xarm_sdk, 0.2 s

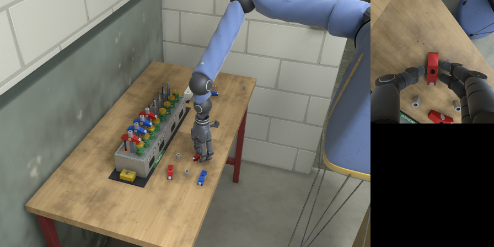R 653 -95 20, 0 1 -100, -71 71 1, 32, tips 0 -28 176, 15 27 178, -15 27 178. Base. Camera 251 1156 1162, 29 -75 -60, -93 -36 0
arm.set_servo_cartesian([653.1, -94.8, 20.2, 179.6, 0.2, -135.1])
arm.set_gripper_position(181)
arm.move_thumb(0.0, -28.1, 176.1)
arm.move_index(15.2, 26.7, 178.1)
arm.move_middle(-15.2, 26.8, 178.1)
base.move(0.0, 0.0, 0.0)

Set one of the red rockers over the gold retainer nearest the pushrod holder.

arm.set_servo_cartesian([653.4, -95.1, 20.4, 179.6, 0.2, -135.1])
arm.set_gripper_position(88)
arm.move_thumb(0.0, -17.1, 176.1)
arm.move_index(15.2, 14.7, 178.1)
arm.move_middle(-15.2, 14.8, 178.1)
